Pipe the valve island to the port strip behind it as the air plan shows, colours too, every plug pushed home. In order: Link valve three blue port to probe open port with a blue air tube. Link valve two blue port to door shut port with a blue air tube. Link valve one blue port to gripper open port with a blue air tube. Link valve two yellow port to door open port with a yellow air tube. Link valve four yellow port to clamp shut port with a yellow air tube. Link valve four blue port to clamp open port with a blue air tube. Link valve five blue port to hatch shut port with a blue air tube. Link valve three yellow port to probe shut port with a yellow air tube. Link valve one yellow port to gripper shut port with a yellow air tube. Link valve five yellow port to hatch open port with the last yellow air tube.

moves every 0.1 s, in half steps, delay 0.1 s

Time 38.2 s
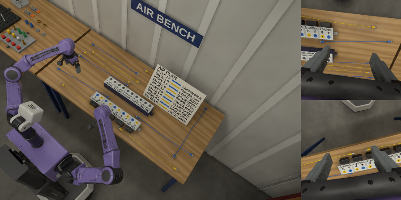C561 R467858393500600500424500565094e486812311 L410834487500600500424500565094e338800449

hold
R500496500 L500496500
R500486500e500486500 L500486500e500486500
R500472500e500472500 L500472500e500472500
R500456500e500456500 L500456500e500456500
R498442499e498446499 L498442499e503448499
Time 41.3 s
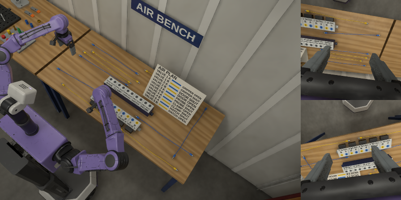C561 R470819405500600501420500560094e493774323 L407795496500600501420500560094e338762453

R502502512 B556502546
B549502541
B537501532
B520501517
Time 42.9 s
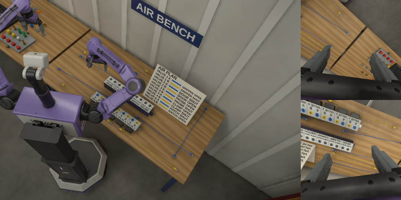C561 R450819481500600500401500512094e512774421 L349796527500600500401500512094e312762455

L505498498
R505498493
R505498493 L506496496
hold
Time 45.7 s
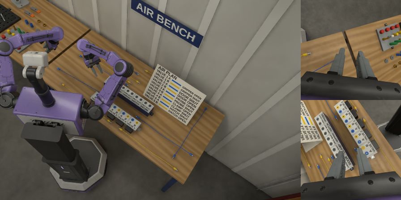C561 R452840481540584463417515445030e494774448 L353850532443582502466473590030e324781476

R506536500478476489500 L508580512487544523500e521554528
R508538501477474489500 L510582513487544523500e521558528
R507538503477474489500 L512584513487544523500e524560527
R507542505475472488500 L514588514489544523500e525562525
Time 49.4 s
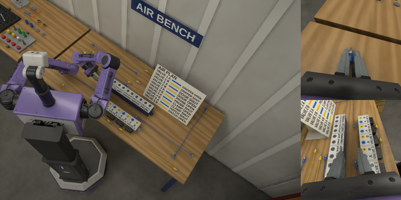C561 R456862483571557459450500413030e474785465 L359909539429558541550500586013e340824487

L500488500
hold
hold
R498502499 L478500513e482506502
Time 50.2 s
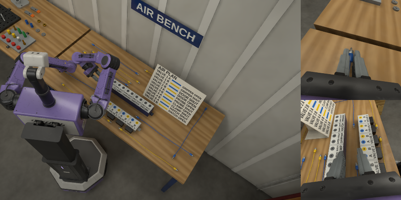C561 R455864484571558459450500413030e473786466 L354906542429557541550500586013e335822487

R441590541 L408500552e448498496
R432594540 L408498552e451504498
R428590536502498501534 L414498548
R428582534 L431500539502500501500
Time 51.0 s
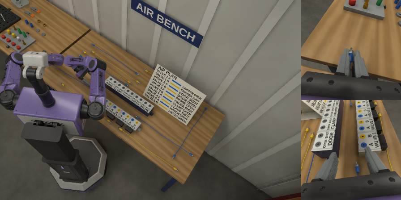C561 R435891495571557459450500413064e450814475 L328906556429557541550500587013e322822486

R497556501 L497500501
R500536500 L500500500
hold
hold
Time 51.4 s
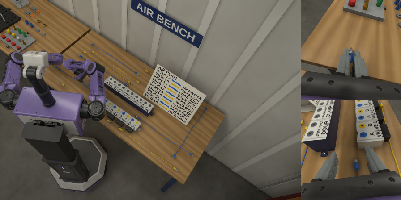C561 R434899495571557459450500413064e449820475 L328906557429557541550500587013e323822486

hold
hold
R494516498500492500466
R487534495500486500500
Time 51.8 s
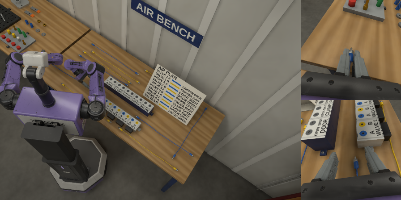C561 R434900496571557460451500413059e449820475 L328906557429557541550500587013e323822486

R486548492500486500500
R491550496
R496546499
R500540500
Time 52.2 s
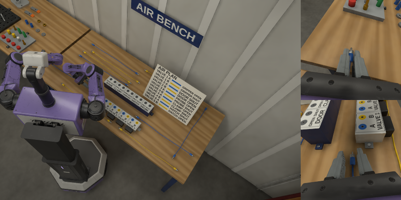C561 R432907495574557464456500410030e446825474 L328906557429557541550500587013e323822486

R503526499
R501514498
hold
R500502500500500500470
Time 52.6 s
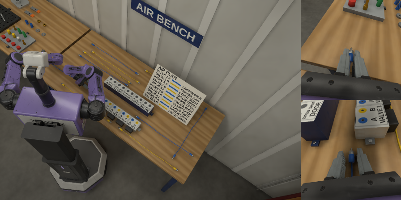C561 R432911495574557464456500410030e445829473 L328906557429557541550500587013e323822486

R500500500
Re504506500
hold
R500498500
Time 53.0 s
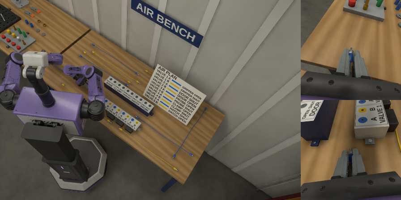C561 R432911495574557464456500410013e445830473 L328906557429557541550500587013e323822486

R500488500
R500478500
R500470500
R500472500
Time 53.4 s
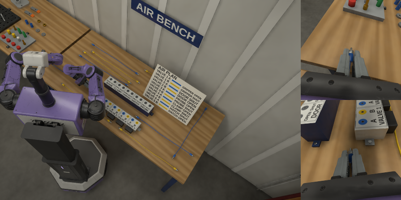C561 R432909495574557465457500410013e446828474 L328906557429557541550500587013e323822486

R500480500
hold
hold
R501498498
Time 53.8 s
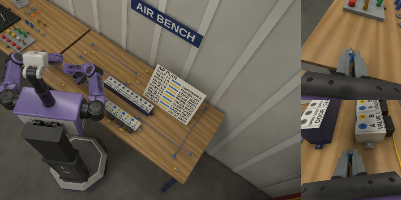C561 R432906495574557464456500410013e446826474 L328906557429557541550500587013e323822486

hold
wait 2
R499474502501498503500 L503476497499500497500
R504450501501498507500 L510452491499498493500e474466496
R522426498502496516500e574430510 L536434475498498482500e466450493
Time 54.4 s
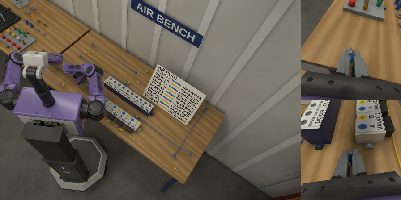C561 R432906495574557465457500410013e447825474 L328906557429557541550500587013e322821486

R548420489503494525500 L563438454498500473500e461442489
R576428483503494529500 L594454436501502466500e475450492
R597442478503494529500 L615474423503502465500e490458494
R609456475504494527500 L624492416503502465500e499476497
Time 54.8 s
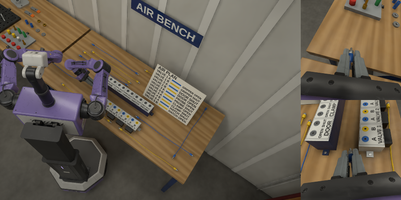C561 R438894494568566468460497408013e463813475 L336896551437566541550494586013e317812485

R612466472503494525500 L627504413503504465500
R613472470503494525500 L627508413503504465500
R613476470502494527500e651496414 L628510411502502462500e522494504
R616478469504492527500e649508396 L628508411500502461500e528498505
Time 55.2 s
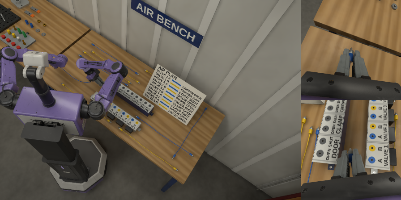C561 R458887489556578473464493407013e495807464 L359895536454577545549480585013e319808485

R617480467505492530500e641520378 L630506412498500461500e527504507
R617482465506492533500e631526361 L630506412496500462500e532506506
R615482464506492535500e615530346 L631504410492500460500e534510507
R615484464507490535500 L630502412489498457500e532512506
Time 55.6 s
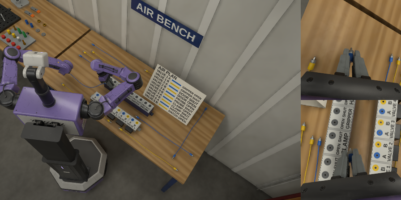C561 R475884485544587477470490405013e513809448 L378896523470584545545471585013e322808485

R614484463507490537500 L632498411487498456500e536516506
R614484463508490540500 L632496411485496455500e535516505
R614486462507490542500 L631494408484496455500e535524505
R614486463509488542500 L629490409482496454500e535522503
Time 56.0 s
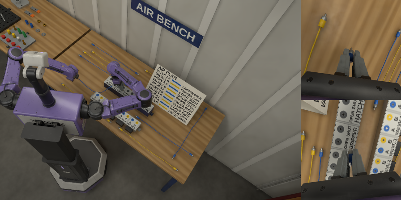C561 R494881479525595483477488403013e528815421 L399896509490592539536467587013e328811487

R612486463509488542500 L629488407479496455500e535528503
R607488463510488545500 L628486407479496455500e538532502
R607488465510488545500 L626482404477496456500e540536501
R604492466509488547500 L625480401474496457500e539534498
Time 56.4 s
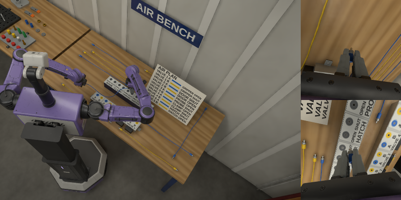C561 R512879473502599488486489402013e530820398 L420895494512595529525469591013e335815487

R601492467509488547500 L624476401471496458500e545542496
R596494469510488545500 L622476398469496460500e550542494
R589498471510488545500 L621474397469496460500e549546491
R582504472510488545500 L619478397468496461500e555550487
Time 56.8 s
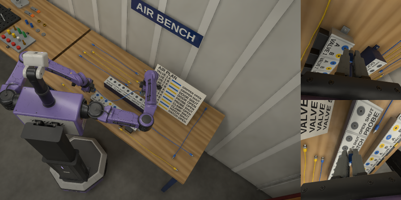C561 R531877467472596493497492400013e529823388 L443891475536592513516480597013e345822486

R573508473508488544500 L618480398469496464500e559554482
R553522476508490540500 L617496407469496468500e568558475
R528536479507490535500 L614514418474496473500e570560470
R498548484507494526500 L598530442482498480500e567556466
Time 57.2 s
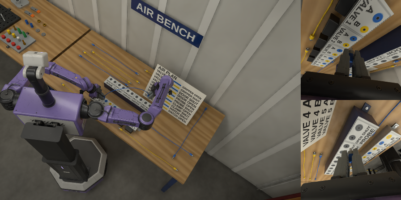C561 R541879463452588495504496400013e529822392 L460888461551586501511493599013e352829484

R477550489504496517500 L578540462e558548467
R466546493 L555542481496500494500
R467536496 L538538491
R477524497 L522526498
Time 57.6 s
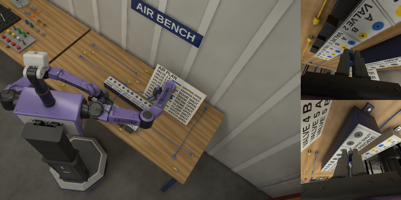C561 R540887461442581496507500400013e529822393 L475894453558581494510500599013e363837479

R487512499499500502500
hold
hold
hold
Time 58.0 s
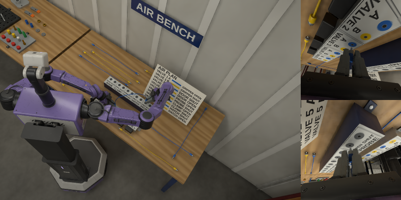C561 R537890460441581495507500400013e529822393 L478897452559581494510500599013e365838477

hold
hold
hold
hold
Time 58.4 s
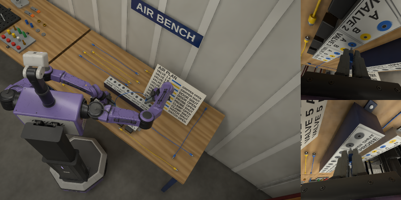C561 R537890460441581495507500400013e529822393 L478897452559581494510500599013e365838477

hold
R500504500 L497504501
R500510500 L496510500
R500514500 L496514500
R500516500 L497518501
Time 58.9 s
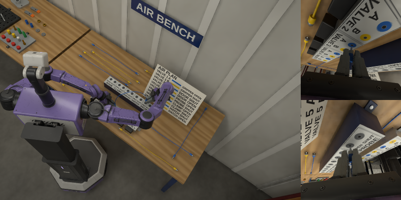C561 R537890460441581495507500400013e529822393 L477897452559581494510500599013e365839477

R500518500 L499520502
R499520502 L499520502
R500522500501500498500 L498524499
R500526500 L500526500
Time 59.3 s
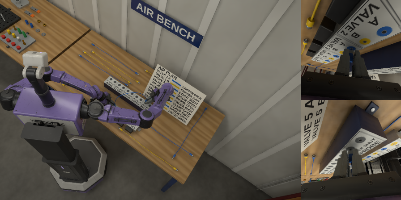C561 R537893460441580495507500400013e530822394 L477900453559580494510500599013e365840477

R500526500 L500526500
L500524500
R500508500 L500508500e501504498
R500498500 L500500500e500500500
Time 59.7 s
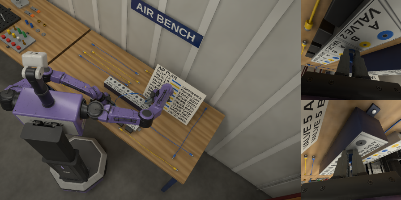C561 R537894460441580496507501400013e530822395 L477901453560580495510499600013e365841477

R500496500 L500498500
hold
L498496499
hold
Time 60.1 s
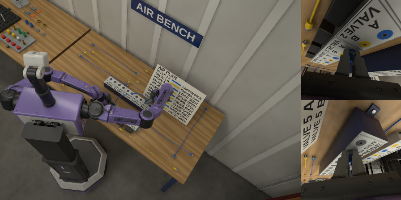C561 R537894460441581496507500400013e529823394 L477901453559581494510500599013e365841477

hold
hold
R500496500500500500513 L498496499500500500513
hold
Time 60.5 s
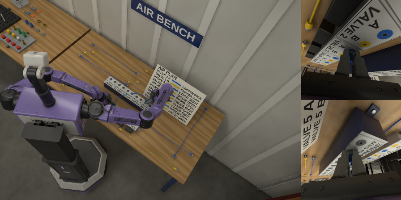C561 R537894460441581496507500400021e529822394 L477901453558581494510500599017e365840477

hold
hold
R504490500 L495492502
R514472501501500498500 L486472503
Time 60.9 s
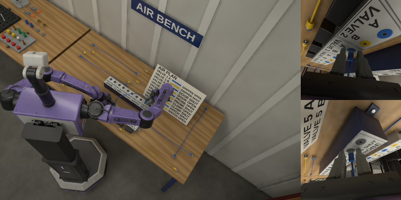C561 R537894460441581496507500400026e529822394 L477901453558581494510500599026e365840477

R525446503500500494500 L470448505500500504500e475470520
R532422506500502489500 L453428509503500510500e470452527
R529410514497504481500 L433420516503500519500e462438530
R519406523496506477500 L413422530504500527500e460420531
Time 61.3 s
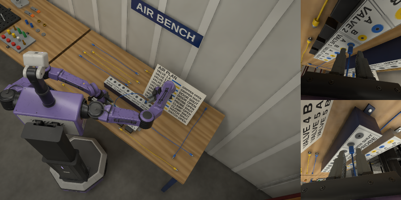C561 R542883461445584496506500400026e529822393 L471891454555583495510499600026e361833481

R503410531495506474504 L398434541504500538504e459418527
R484418539495508474500 L385450551505498543500e454422523
R470428544495508474500 L378464557503498546500e451428519
R457436548494508476500e499492508 L374476562503498546500e450432512
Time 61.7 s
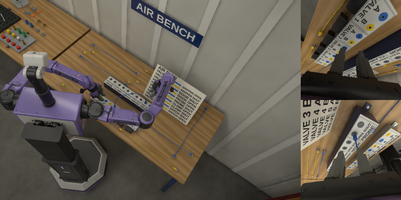C561 R542870466456590496502497400030e529821393 L456882460539592497509499600030e355824484

R451446547496508479500e504488523 L378484563504498545500e453440509
R449456547495508481500 L387490563505498543500e459448505
R451466541496506483500 L401494555503500536500e464460503
R459474533497504486500 L419496547503500531500e474466500
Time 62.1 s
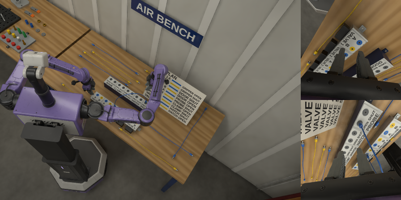C561 R534862474468595495497494400030e530820396 L436879470516599500508499600030e346814486

R470482522498504488500 L441498535502500522500e483476500
R482490512 Le494488500
hold
hold
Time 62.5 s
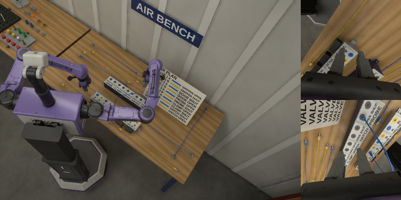C561 R529859478474596495494493400030e530818399 L427879476505600501509499600030e342809486

hold
hold
B501500499
B508500491
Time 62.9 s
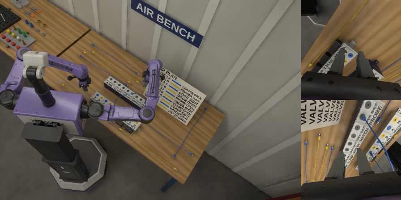C561 R529859478474596495494493400030e530818399 L427879476504600501509499600030e343809486

B520500476
B535499460
R506506507 B548498446
R506506507 L505504509 B557497436
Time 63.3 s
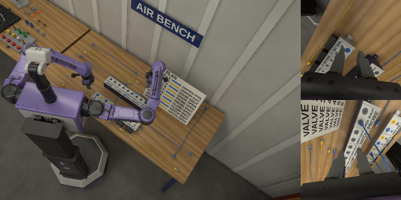C561 R537858475474596497486494401030e531818398 L435878482505600501517498599030e350809497

B561496430
B562496429
B559496433
B551497442
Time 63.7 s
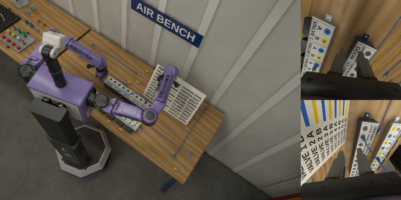C561 R556859471473596502467493406030e534818395 L458879497504600500536499593030e376809527

B540498455
B527499471
B512500487
R493494497 L493496497
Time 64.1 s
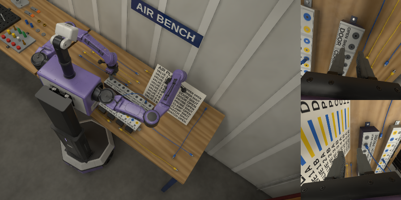C561 R568859466473596505456493411030e537818392 L473879504504600499547499588030e398809546

hold
hold
hold
hold
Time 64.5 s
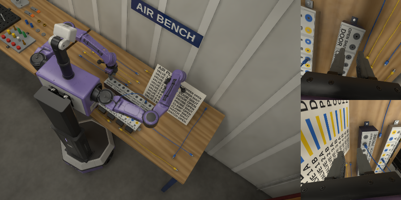C561 R566858465474596506456493410030e537818393 L471879504505600499547499588030e398809547

hold
hold
hold
hold
